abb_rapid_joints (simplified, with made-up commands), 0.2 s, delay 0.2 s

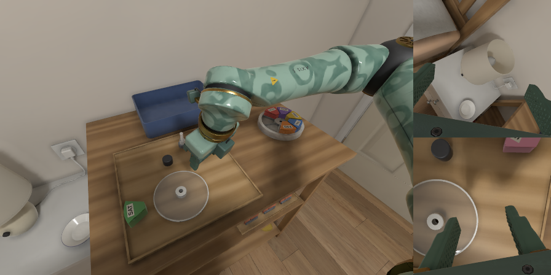R joints 117 46 -97 130 -130 97 34, 477 -151 888, 29 6 -95, 35 -93 5, 56. L joints 65 127 -10 127 -103 85 57, 399 459 1166, 70 29 -66, 65 -63 42, 110. Torso joints 185. Base. Head -25 43. Camera 213 -35 1222, 66 -31 -68, -42 -91 0
T_ROB_R: MoveAbsJ [116.8,46.0,-96.6,129.7,-129.5,96.9,34.4], v10, fine, tool0;
T_ROB_R: g_MoveTo 55.9;
T_ROB_L: MoveAbsJ [64.9,126.9,-10.4,127.4,-102.9,85.2,56.7], v10, fine, tool0;
T_ROB_L: g_MoveTo 110.0;
Set_torso [185.0];
Set_base [0.0,0.0,0.0];
Set_head [-25.0,42.9];

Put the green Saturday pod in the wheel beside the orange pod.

T_ROB_R: MoveAbsJ [112.8,22.8,-92.5,121.8,-134.1,103.7,61.7], v500, fine, tool0;
T_ROB_L: MoveAbsJ [65.0,126.8,-10.5,127.4,-102.8,85.1,56.7], v10, fine, tool0;
Set_base [0.1,0.0,0.0];
